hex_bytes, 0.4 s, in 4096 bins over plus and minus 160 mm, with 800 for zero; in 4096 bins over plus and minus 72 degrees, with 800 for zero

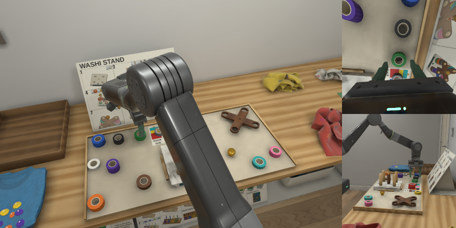R -152 674 647, 0 100 0, -41 0 91, 62. Base. Camera 741, -2 68 73, 100 3 0

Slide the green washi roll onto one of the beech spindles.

7FD7F6994800800800704800800800
